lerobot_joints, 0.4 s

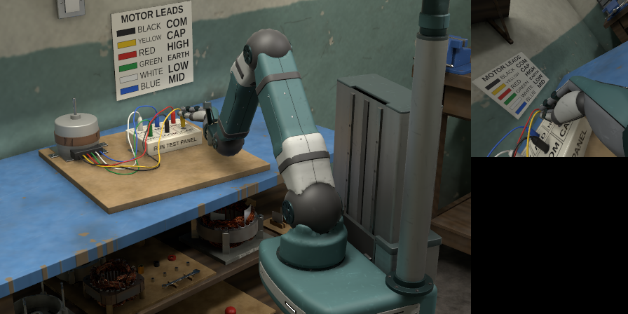R joints 89 33 114 -55 89, 102 -672 105, 61 -79 -4, -79 -61 0, 1, tips 16 39 125, 24 50 126, 7 60 125. Torso joints 478. Base. Camera 706 1190 760, -35 -86 -37, -93 38 0
{"j1.pos": 89.3, "j2.pos": 32.7, "j3.pos": 114.4, "j4.pos": -55.2, "j5.pos": 88.8, "grip.pos": 1, "thumb_x.pos": 16.0, "thumb_y.pos": 39.1, "thumb_z.pos": 124.9, "index_x.pos": 24.5, "index_y.pos": 49.6, "index_z.pos": 125.5, "middle_x.pos": 6.7, "middle_y.pos": 59.7, "middle_z.pos": 124.9, "t1.pos": 478.0, "forward.pos": 0.0, "left.pos": 0.0, "turn_left.pos": 0.0}

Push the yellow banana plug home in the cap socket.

{"j1.pos": 89.3, "j2.pos": 34.2, "j3.pos": 114.1, "j4.pos": -56.4, "j5.pos": 88.8, "grip.pos": 0, "thumb_x.pos": 16.4, "thumb_y.pos": 55.3, "thumb_z.pos": 119.4, "index_x.pos": 21.5, "index_y.pos": 42.2, "index_z.pos": 122.5, "middle_x.pos": 5.8, "middle_y.pos": 53.8, "middle_z.pos": 122.9, "t1.pos": 477.9, "forward.pos": 0.1, "left.pos": 0.0, "turn_left.pos": 0.0}
